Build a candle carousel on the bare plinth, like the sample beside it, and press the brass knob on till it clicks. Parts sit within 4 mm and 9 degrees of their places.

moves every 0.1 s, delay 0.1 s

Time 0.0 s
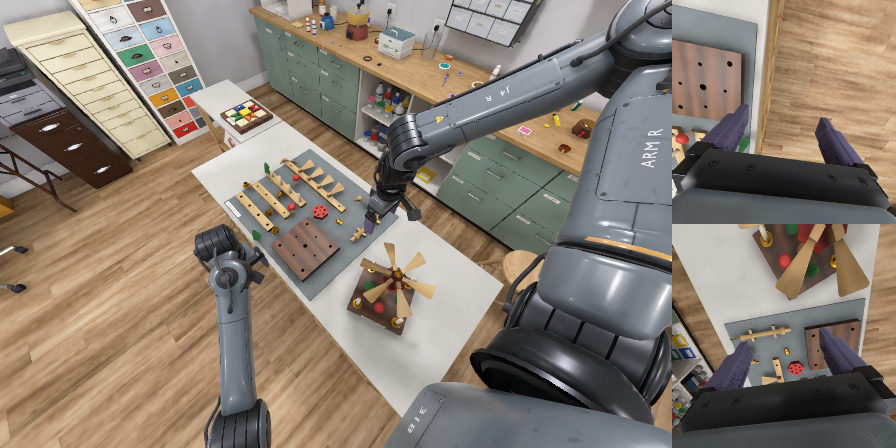C559 R535640338500600500427500432094e592523324 L439660304500600500427500432094e458631220

hold
B501500498
B502502492
B504503484
B506505476
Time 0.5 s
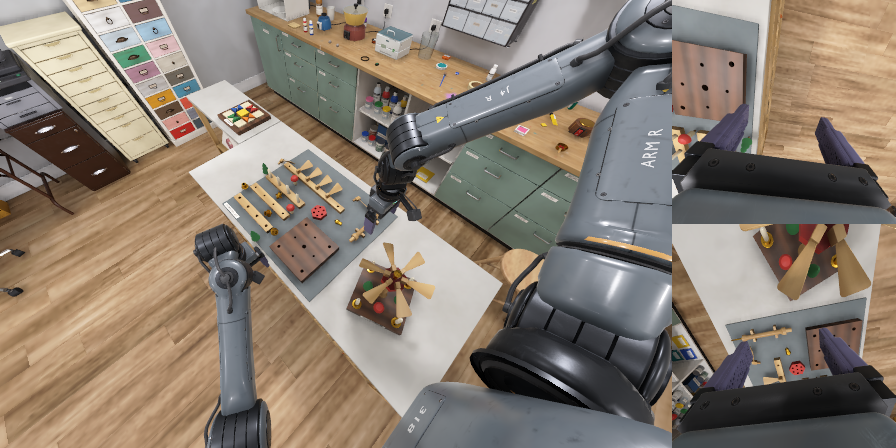C559 R536640338500600500427500432094e592523324 L439660305500600500426500432094e458631220

B508506469
B510507462
B512509455
B514510448
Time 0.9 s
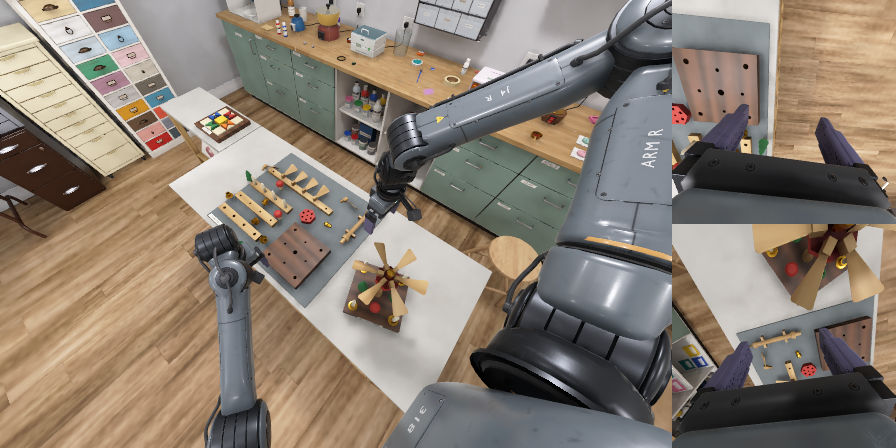C559 R533641337500600500427500431094e588524323 L436661303500600500427500432094e457633217

B515511442
B517512437
B518512432
B519513428
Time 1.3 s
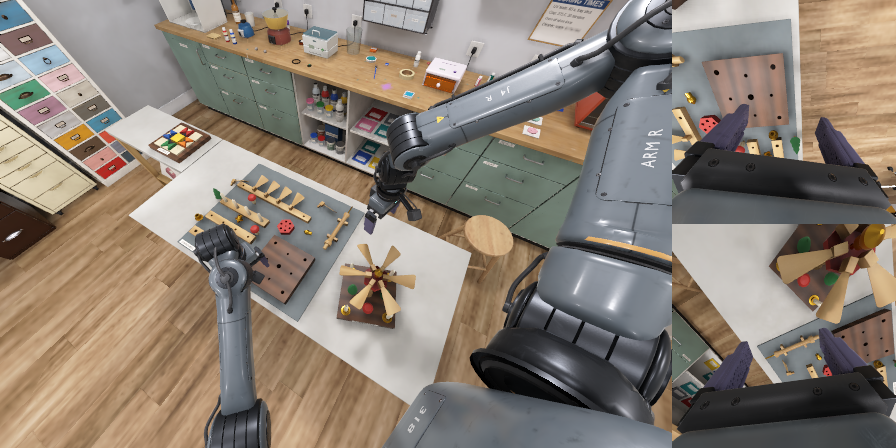C560 R536644336500600500425500433094e591527321 L439664304500600500425500433094e457635217

B520514425
B521514422
B522514420
B522515418
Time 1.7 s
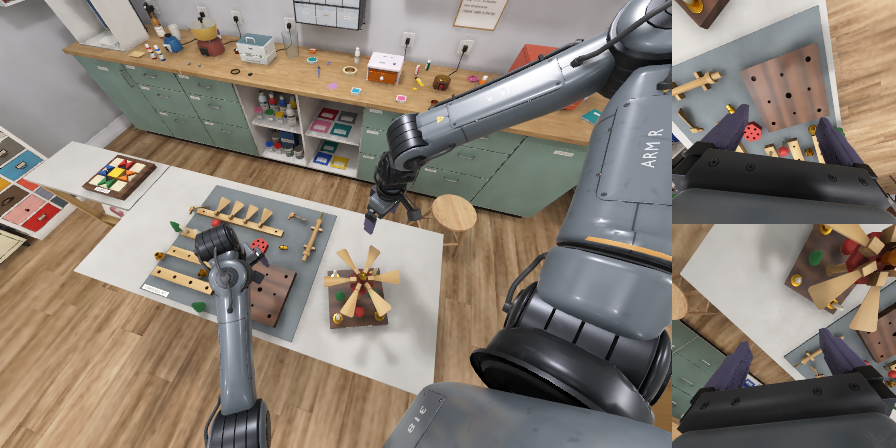C559 R536644339499600500426500433094e590527325 L439664306500600500426500433094e458636220

B522515418
B521515419
B521514420
B521514421
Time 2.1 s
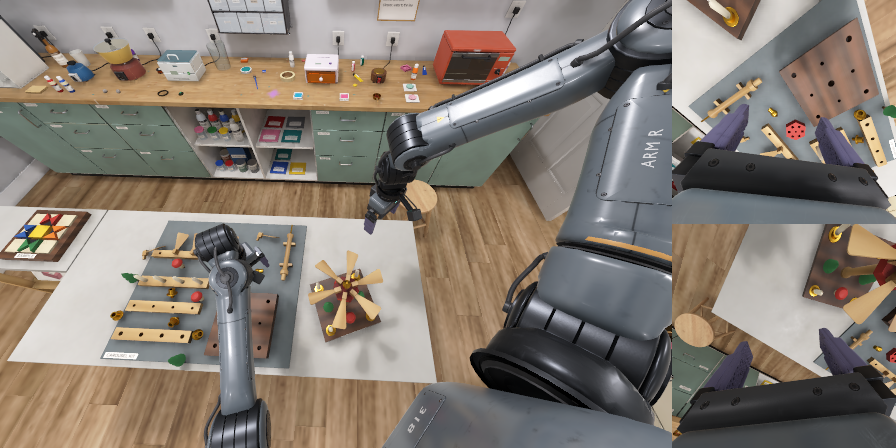C559 R537643338499600500426500433094e591526324 L440663305500600500426500433094e459635218

B521514424
B519513428
B518513432
B517512437
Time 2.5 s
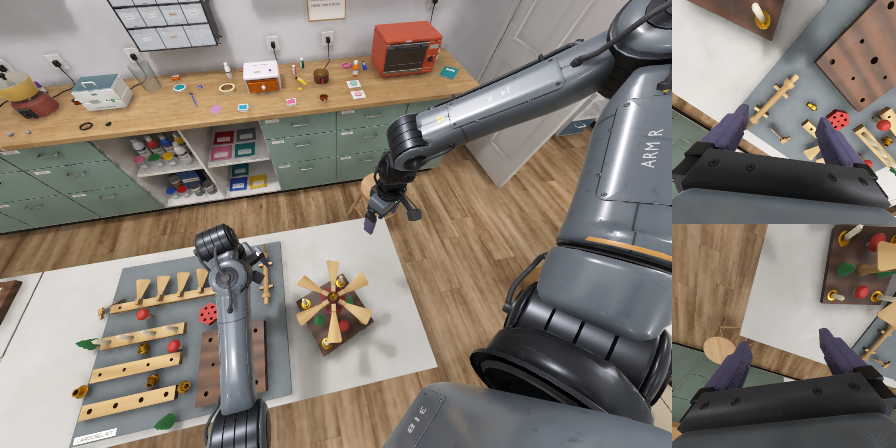C559 R533642340499600500428500431094e591526326 L437662305500600500428500431094e458634221

B515511442
B514510447
B512508453
B510507460
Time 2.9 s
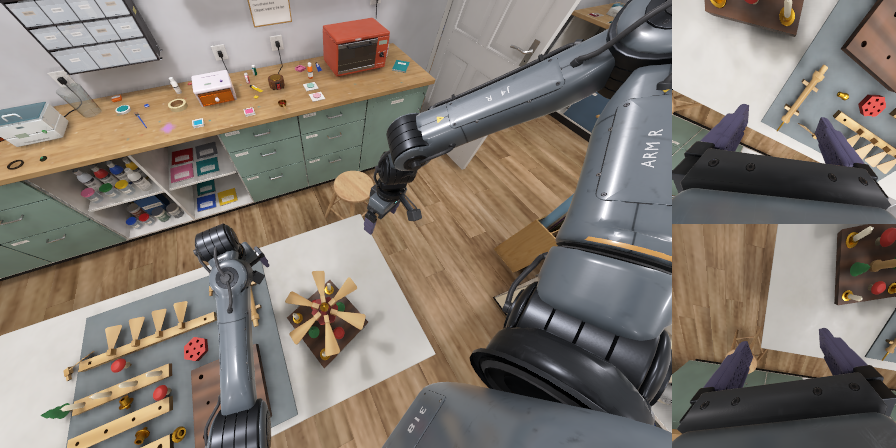C559 R533642338500600500428500431094e590525324 L437662303500600500428500431094e457633219

B508506468
B507505476
B505504483
B502502490
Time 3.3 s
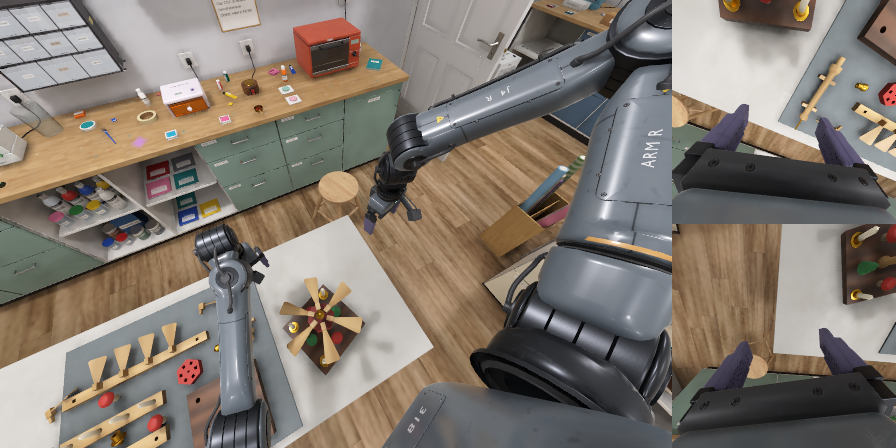C559 R534643339500600500426500433094e591526324 L437663306500600500426500433094e456635221

hold
hold
hold
hold
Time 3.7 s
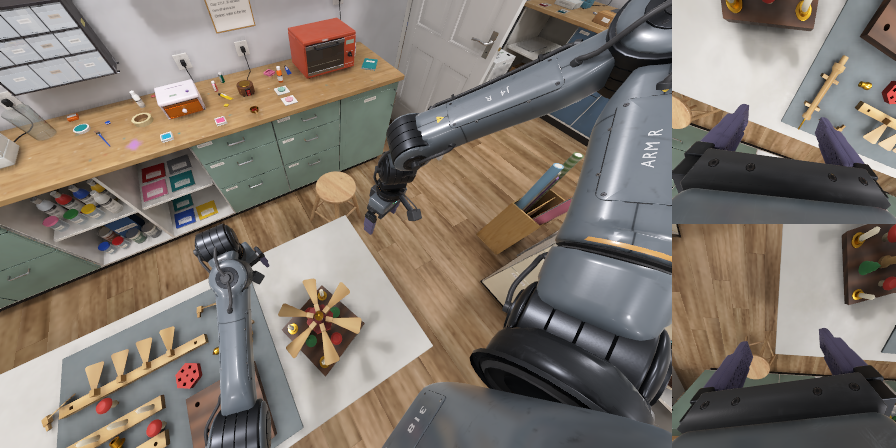C559 R534643340500600500428500431094e591526326 L438663305500600500427500431094e458634221

hold
L493500494501497502500
L485500487501493504460
L474501478502490506460
L466501472502488508460
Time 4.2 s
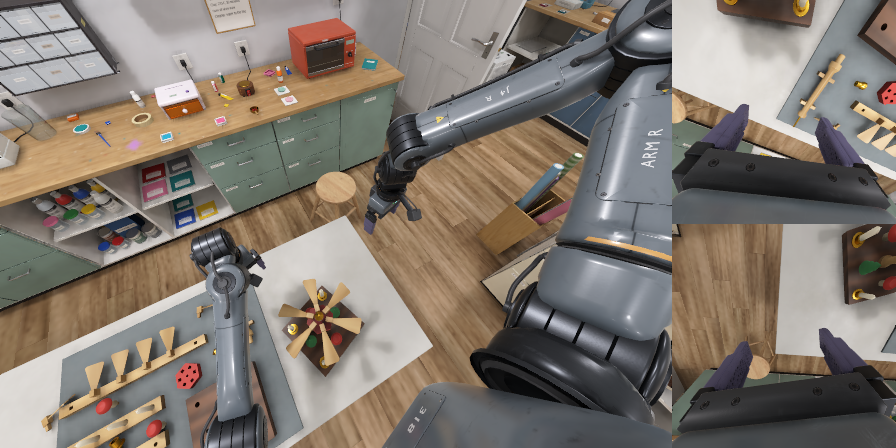C558 R534643340500600500428500431094e591526326 L434663302497600501431499427094e456636218

L461501467502487509500
L459501466502487509471
L458502465502488508500
L458502465502488508500
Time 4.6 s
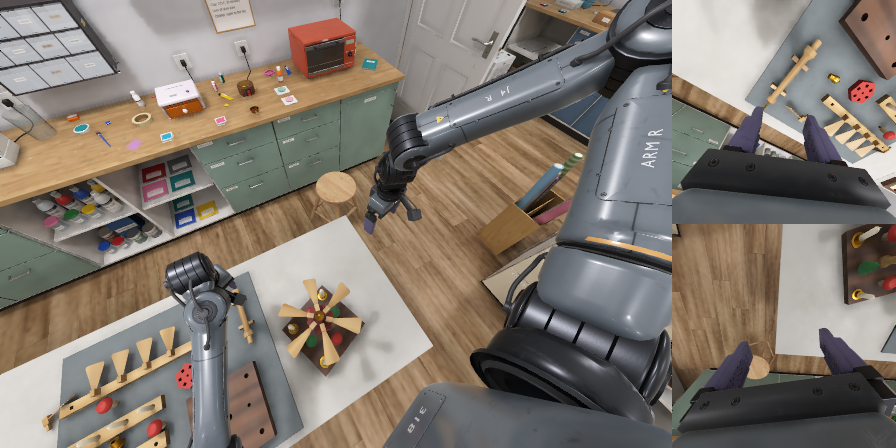C559 R534643340500600500428500431094e591526326 L418663289484599503447494416054e446640205

L458503465502488508500
L459503465502489507500
L459504465502490507500
L459505465502489507500
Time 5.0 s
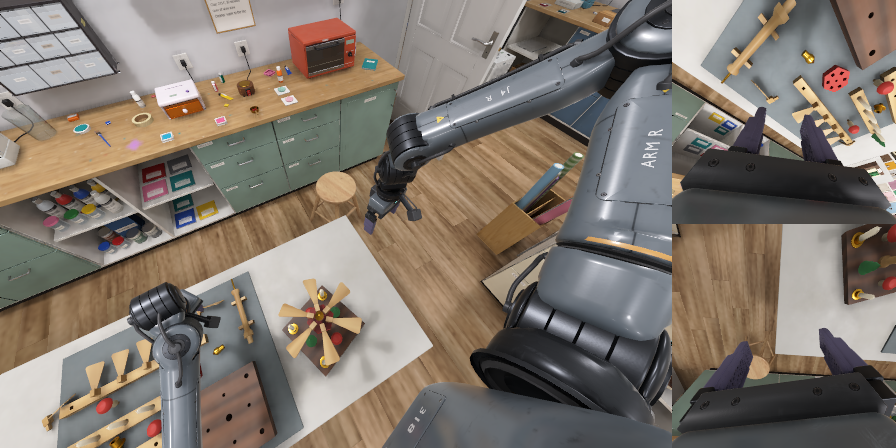C559 R534643340500600500428500431094e591526326 L399664273472596502463492407050e438641191

L459507464502489507500
L460508465502490507500
L460509465502489507500
L460510465502489507500
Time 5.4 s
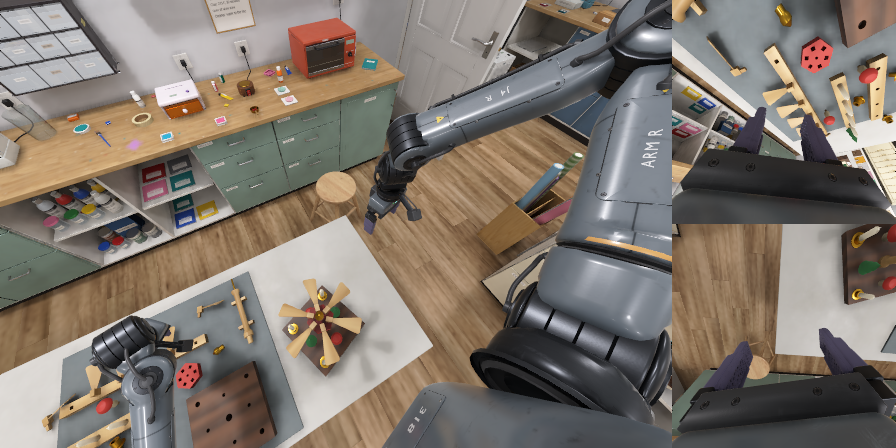C559 R534643340500600500428500431094e591526326 L383667259463593501478492403050e434642178

L460511465502489508500
L461514465501489508500
L461517466502488508500
L462519467502488508500
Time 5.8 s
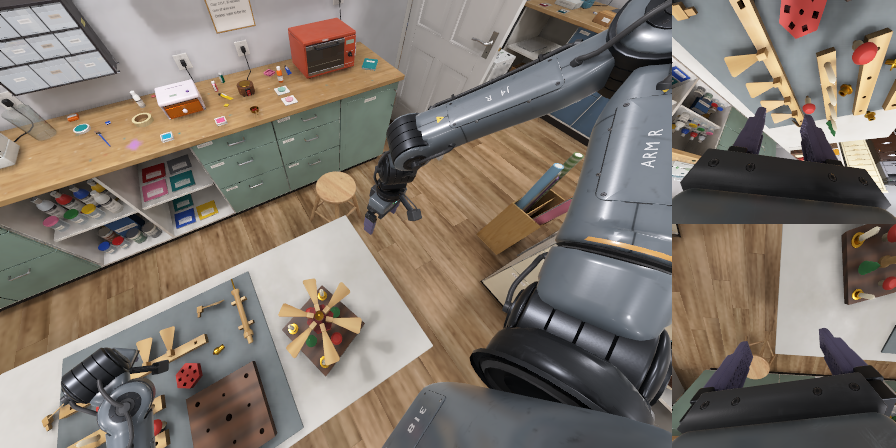C559 R534643340500600500428500431094e591526326 L363673242452588495498494400050e433641169

L466521469502488508500
L470521473502489508500
L479518481502491506500
L487513488501494504500
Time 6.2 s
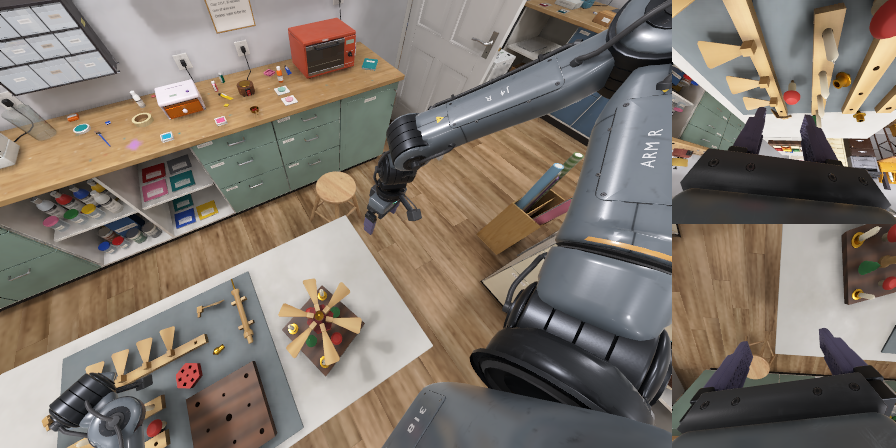C559 R534643340500600500428500431094e591526326 L348682228444582489516498401050e433641165

L493508494501497503500
L496503497500498502500
hold
L499500500500500500500
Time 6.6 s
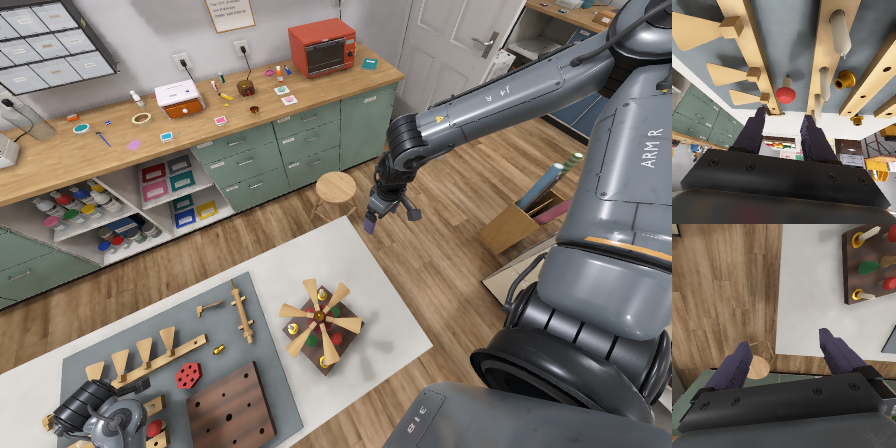C559 R534643340500600500428500431094e591526326 L344686225441579486523500403050e433641165

hold
hold
hold
L497508500
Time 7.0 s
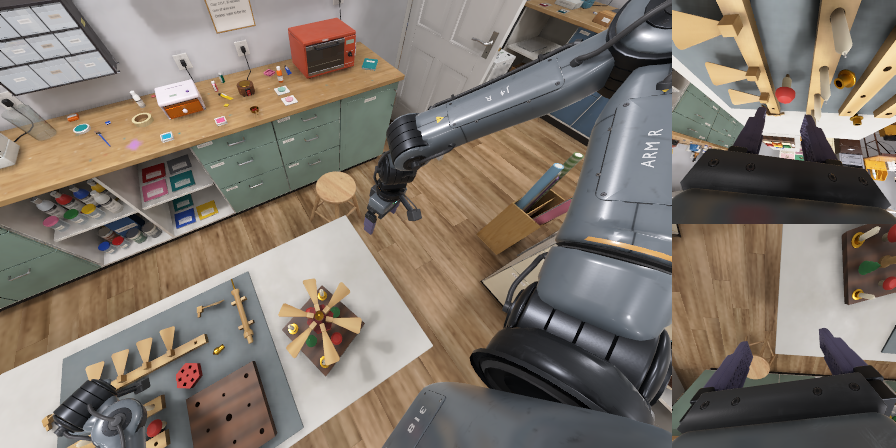C559 R534643340500600500428500431094e591526326 L344686225441579486523500403050e433641166

L493516499
L491521498
L489523498
L490524498
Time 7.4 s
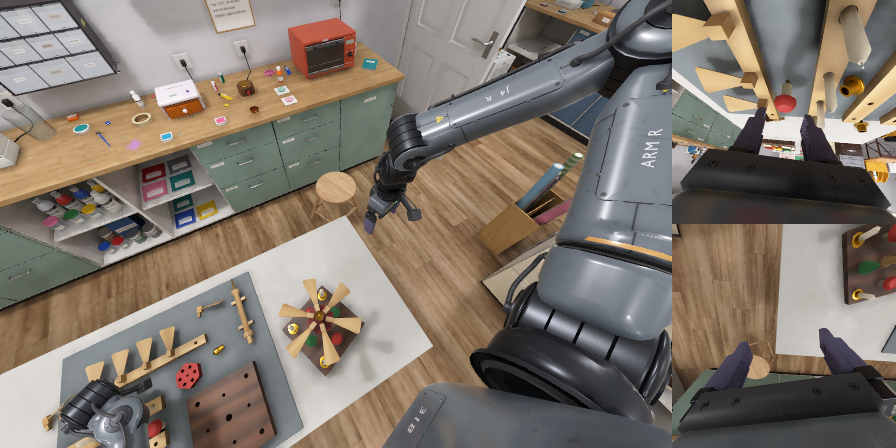C559 R534643340500600500428500431094e591526326 L340693224441579486523500403050e435642169

L491521498
L493515498
L495510499
L497507499
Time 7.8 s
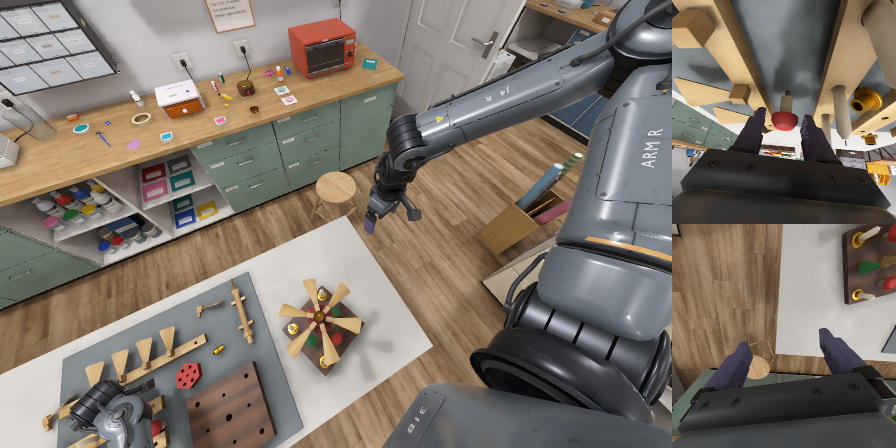C559 R534643340500600500428500431094e591526326 L337701223441579486523500403050e435642173

L498504499
L499501500
hold
L500500500500500500460
L500500500500500500460
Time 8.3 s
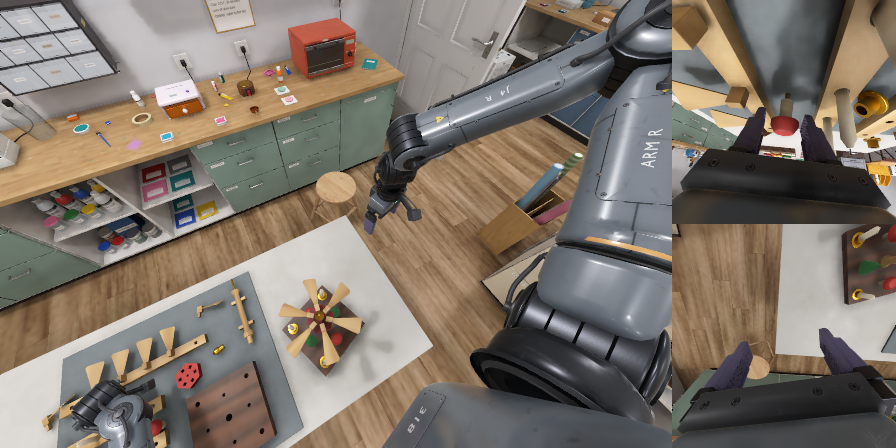C559 R534643340500600500428500431094e591526326 L336703223441579486523500403050e435642174

L500500500500500500460
hold
L500500500500500500461
hold
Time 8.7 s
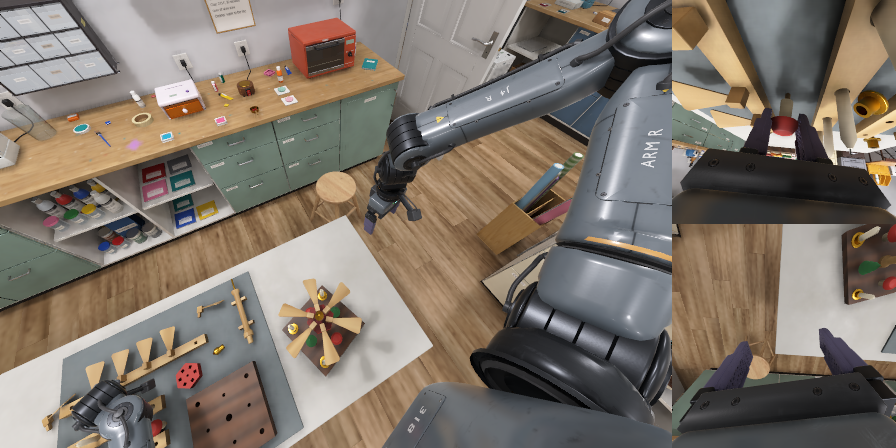C559 R534643340500600500428500431094e591526326 L336703223441579486523500403035e435642174

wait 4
L500491500
L500481500
L498471501500503500500
L499465504500506500500
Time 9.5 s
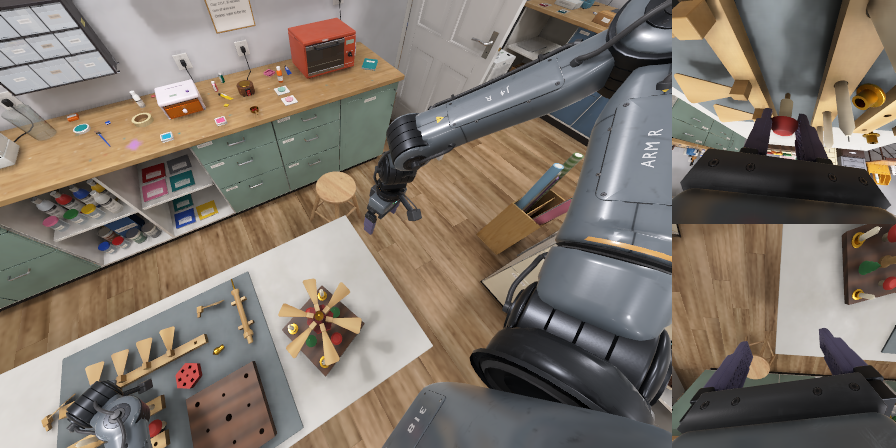C559 R534643340500600500428500431094e591526326 L336698223441579486523500403034e435642173

L515467507500509500500
L533474509500511500500
L546484508500510500500
L550489508500508500500
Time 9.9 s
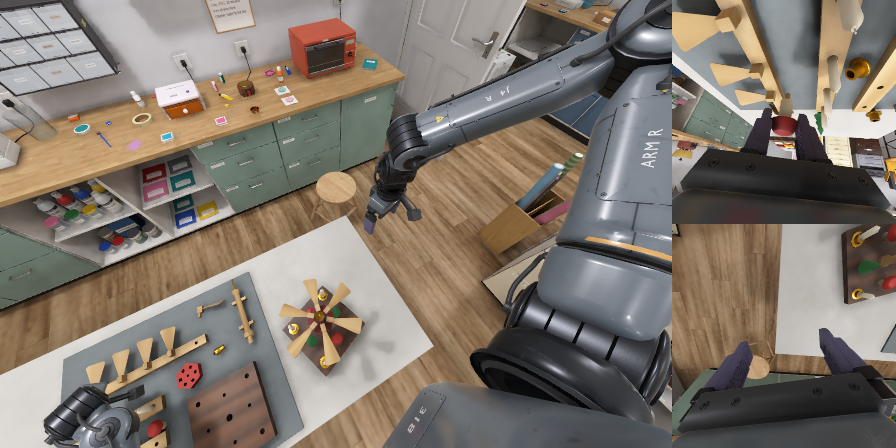C559 R534643340500600500428500431094e591526326 L343685226439579494510500401034e438643165

L550493507500507500500
L550495507500506500500
L551497506500506500500
L551498505500506499500
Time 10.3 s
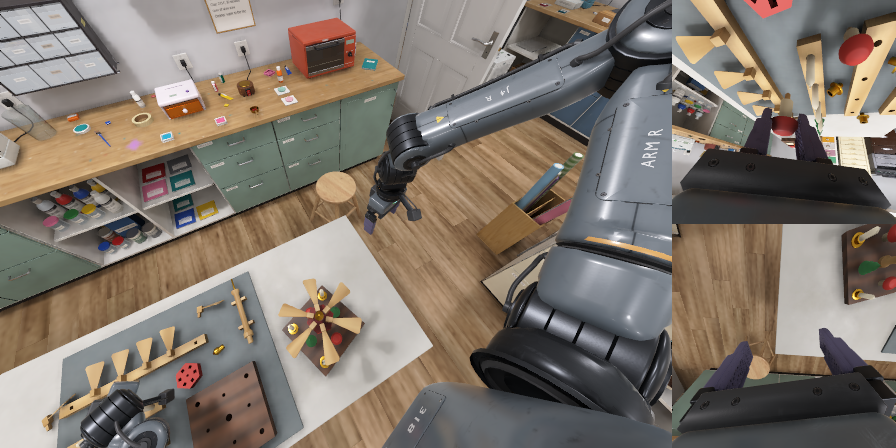C559 R534643340500600500428500431094e591526326 L362681229439579500500501400034e440642151

L552500505500506499500
L553501505500506500500
L551502503499506500500
L549504502499506499500
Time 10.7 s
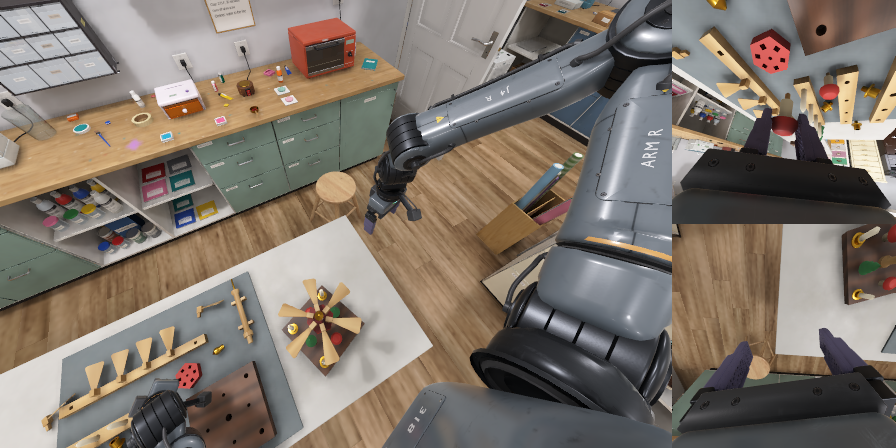C559 R534643340500600500428500431094e591526326 L388680231439579507489501401034e429632142

L550506501500507499500e468469503
L550509498500508499500e472471505
L539514494500509499500e479477508
L527521494500508499500e485485510
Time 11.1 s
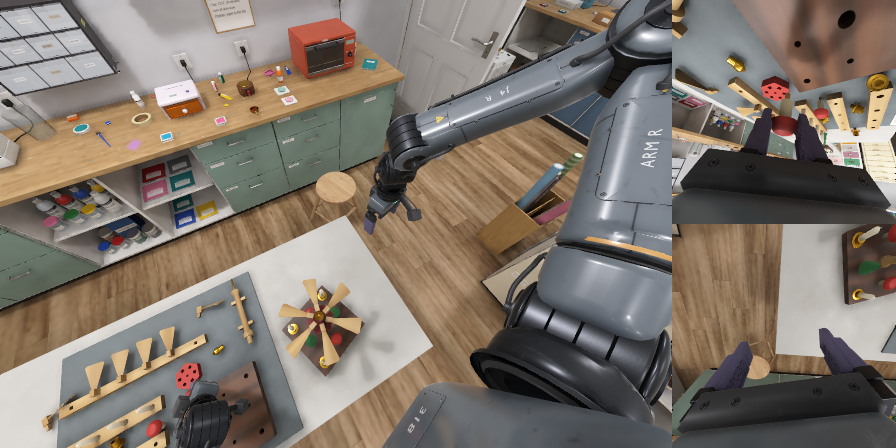C559 R534643340500600500428500431094e591526326 L407682231440579512480500402034e412617144

L515522495500505499500e491493509
L505518498e498501505
L502512499e501503502
L500507500500500500500e500501502
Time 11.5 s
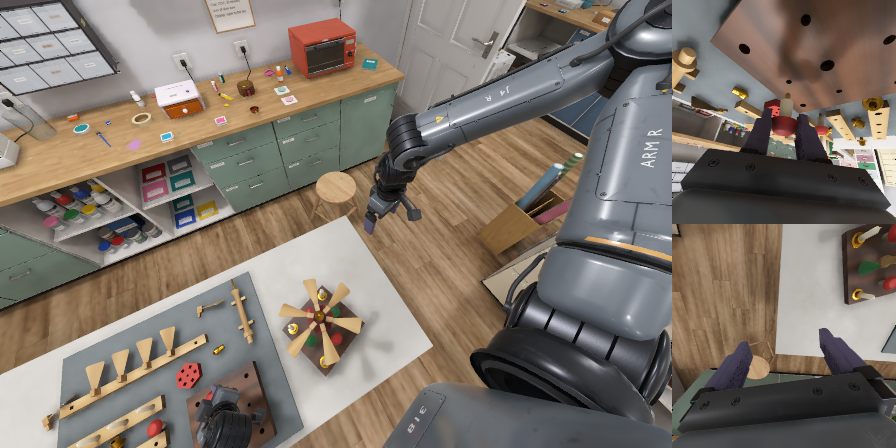C559 R534643340500600500428500431094e591526326 L416690229442579518471500404034e408613148

L499503500e500500501
hold
hold
hold
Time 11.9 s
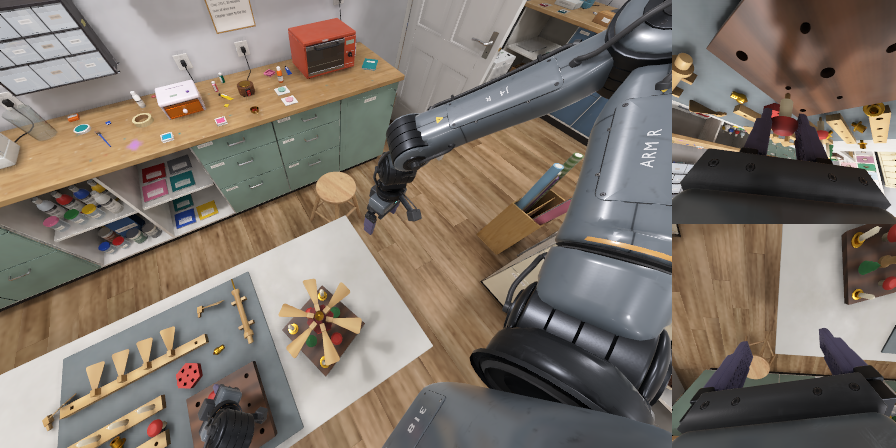C559 R534643340500600500428500431094e591526326 L417693229442579518471500404034e408613148

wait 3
L500501500
L500503501
L500505501501500500500
L500506500
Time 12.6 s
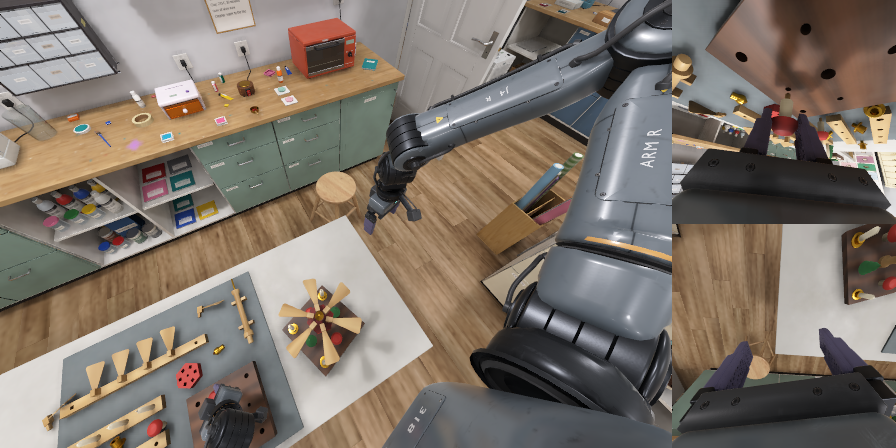C559 R534643340500600500428500431094e591526326 L416693229442579518471500404034e409614148

L500505500
L500505500
L500506500
L500506500
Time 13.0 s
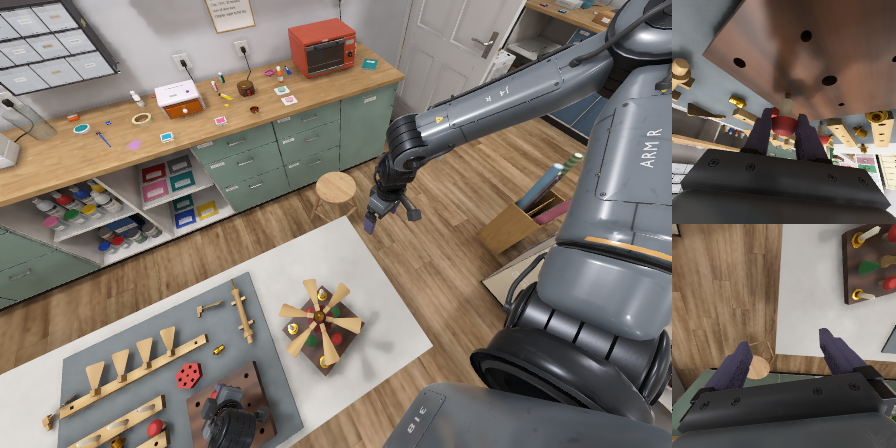C559 R534643340500600500428500431094e591526326 L416696229442579518471501404034e408614149

L501505500
L501505500
L500505500
L500504500
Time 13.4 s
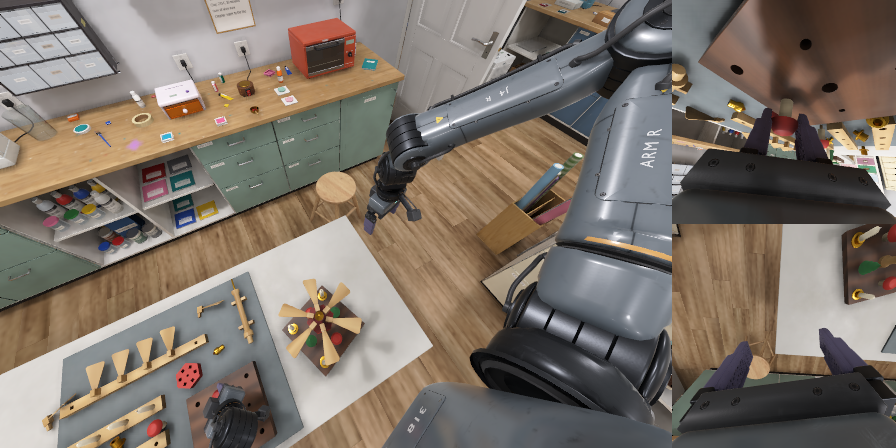C559 R534643340500600500428500431094e591526326 L417698229442579518471501404034e409615150

hold
hold
L500500500
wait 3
L500500500500500500510
L500500500500500500509
hold
hold
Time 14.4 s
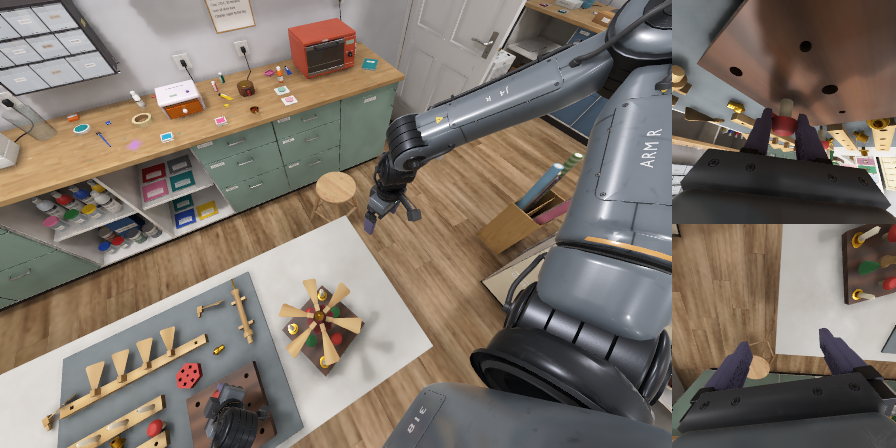C559 R534643340500600500428500431094e591526326 L417699229442579518471501404034e409615150

hold
hold
hold
L503495499
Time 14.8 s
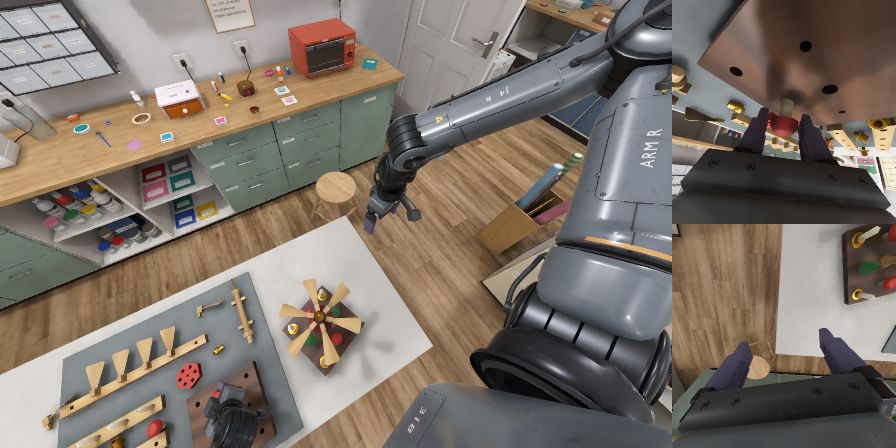C559 R534643340500600500428500431094e591526326 L417699229442579518471501404043e409615150

L506487498
L510477497
L514470496500500500507
L506475494499498499500
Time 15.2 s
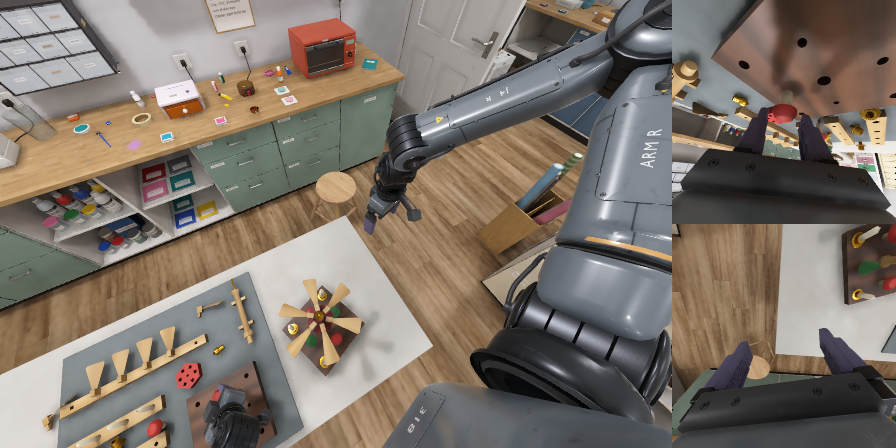C559 R534643340500600500428500431094e591526326 L420691228442579519471501404043e406611152

L492488493499497497500
L486496491499496496500
L483497492499496497500
L481497494500496498500
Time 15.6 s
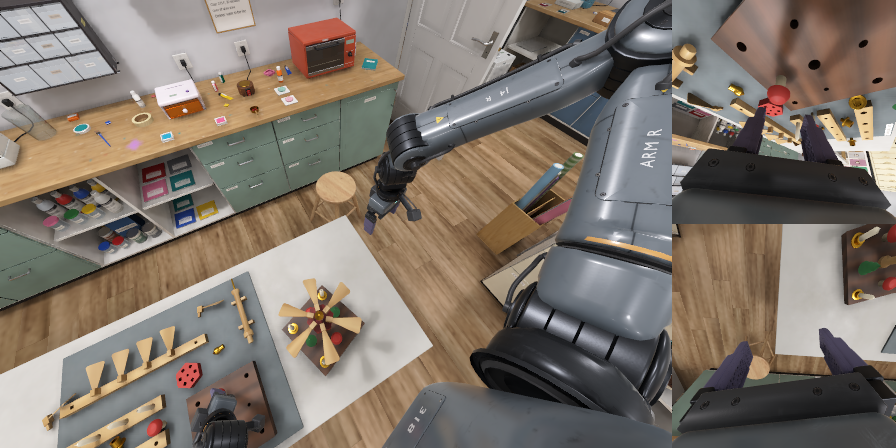C559 R534643340500600500428500431094e591526326 L417686225445582515475501403050e410613144

L480499494500497498500
L479499493500497498500
L478500492500497498500
L477500492500497498500
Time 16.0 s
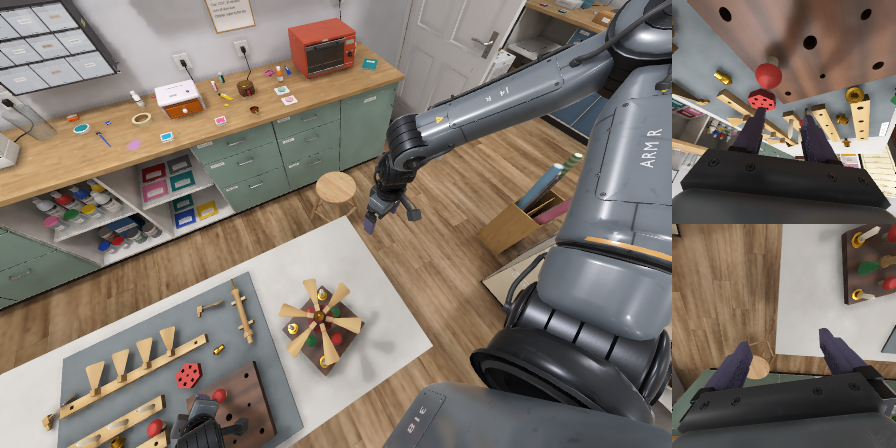C559 R534643340500600500428500431094e591526326 L410685223447584512480501402050e427625132

L474500490499496498500
L469499489499495497500
L465500488499494497500
L465501486499494496500
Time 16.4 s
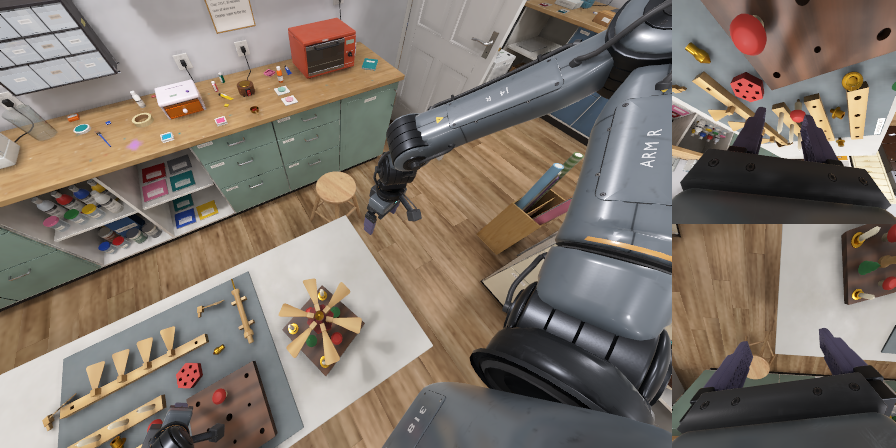C559 R534643340500600500428500431094e591526326 L396685217451587507487501401050e453639132

L465500487499494496500
L474500490500495496500
L483499494500496497500
L491500497
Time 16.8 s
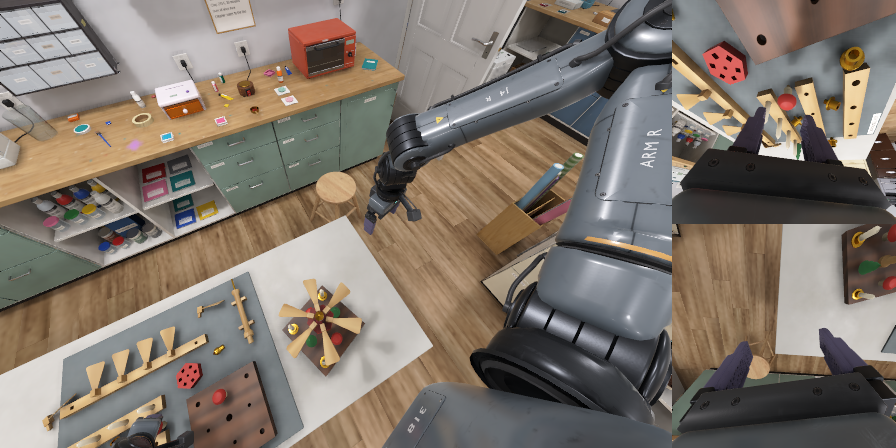C559 R534643340500600500428500431094e591526326 L384685212457590503495501400050e466648145

L494500499499499500500
L498500500500499500500
hold
hold
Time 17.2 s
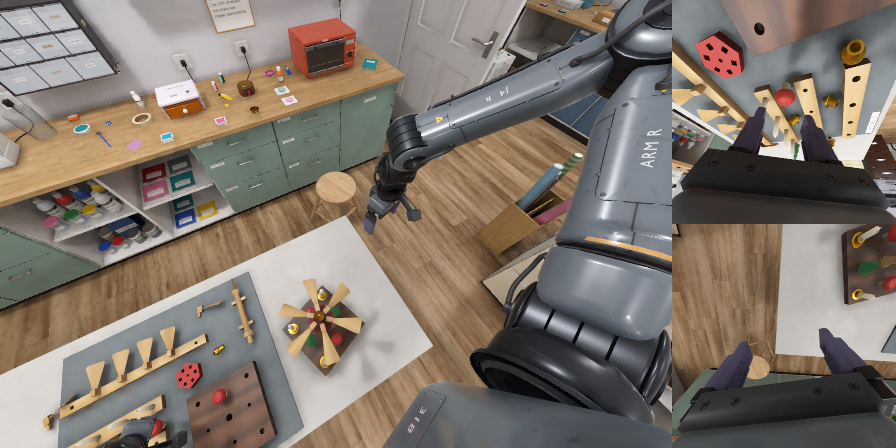C559 R534643340500600500428500431094e591526326 L382685211458591502497500400050e464649147

L500500500
hold
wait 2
L498508500
L495516500
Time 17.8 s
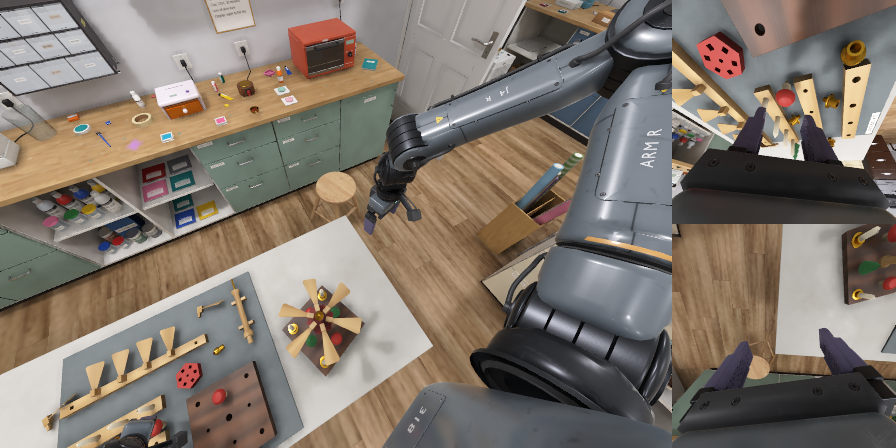C559 R534643340500600500428500431094e591526326 L382685211458591502497500400050e465649147

L493522500
L492525500499500500500
L492524500
L493521500
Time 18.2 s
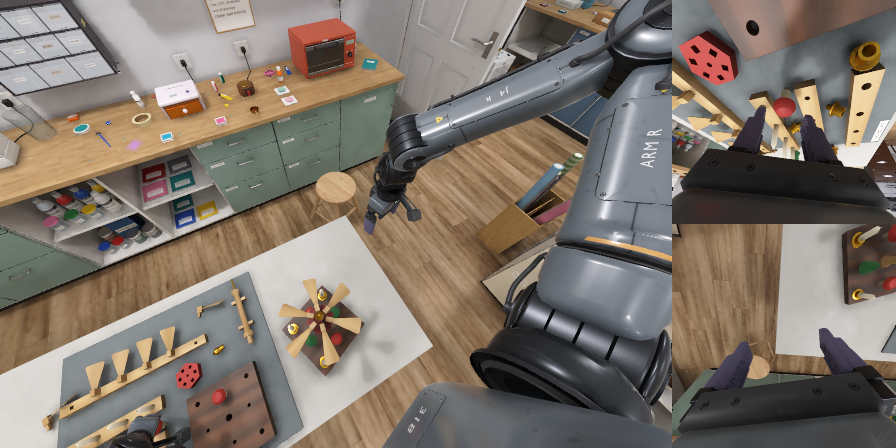C559 R534643340500600500428500431094e591526326 L379693211458591501497500400050e469651153

L496516500
L497512500
L497507500
L498503500
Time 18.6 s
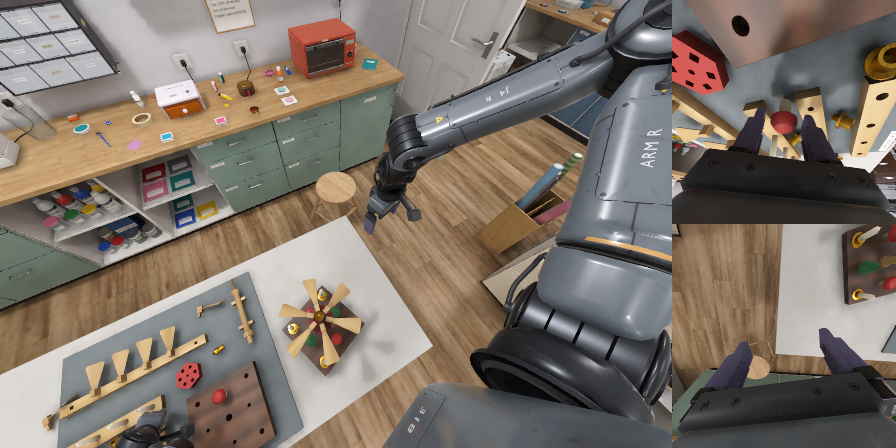C559 R534643340500600500428500431094e591526326 L377702211458591501497499400050e471652158

hold
hold
L500500500500500500460
L500500500500500500460
L500500500500500500460
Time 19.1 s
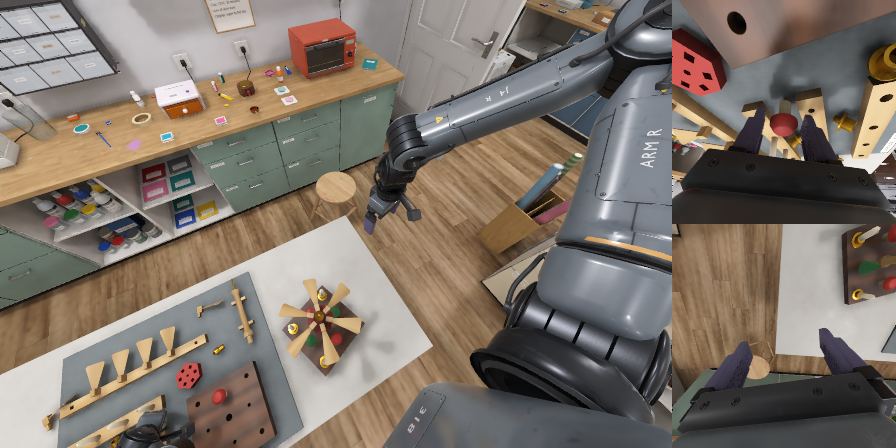C559 R534643340500600500428500431094e591526326 L376703211458591501497499400050e472652159

hold
L500500500500500500464
hold
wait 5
L500491500
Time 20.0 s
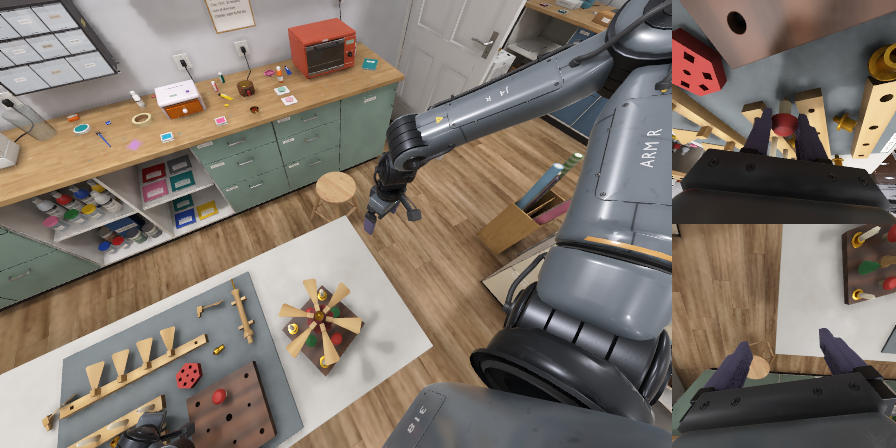C559 R534643340500600500428500431094e591526326 L376703211458591501497499400034e472652159

L502481500
L508474499500499500500
L517473497500497500500
L531477495500495500500
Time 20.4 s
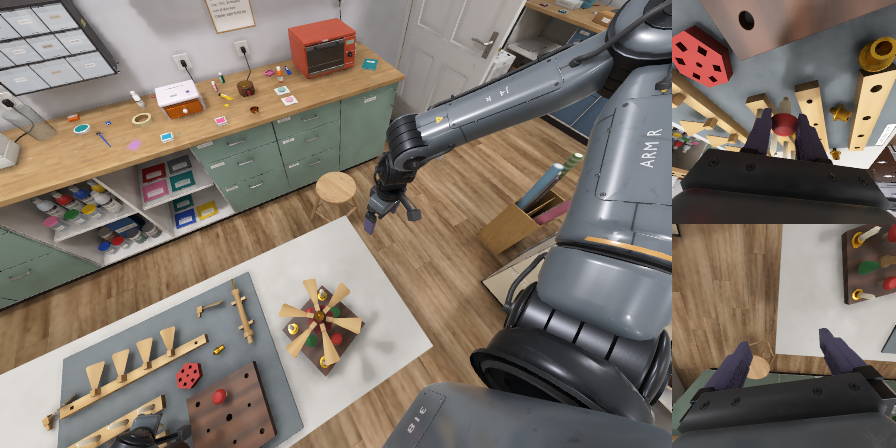C559 R534643340500600500428500431094e591526326 L378696211458591501498500400034e469651154

L543482494500493500500
L549488493500493499500
L551492493500494499500
L552495494500494499500
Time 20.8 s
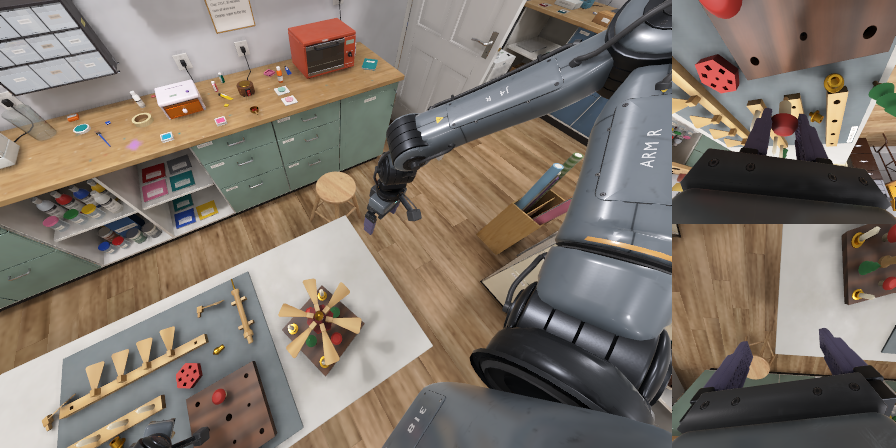C559 R534643340500600500428500431094e591526326 L395687209457590497507500400034e455641133

L551496493500494499500
L551497492501493499500
L550500492500493499500
L541505493500494499500
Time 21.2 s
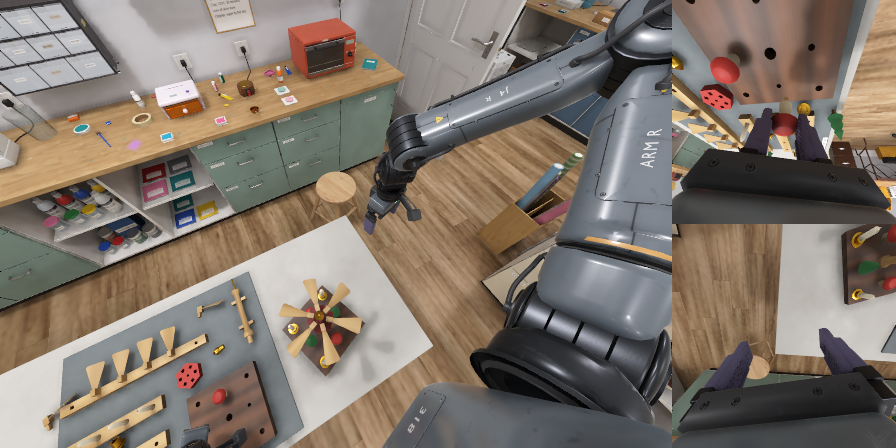C559 R534643340500600500428500431094e591526326 L417685205458590493516500401034e431622124

L530510496500495500500
L517515499500497500500
L505516501
L501512501
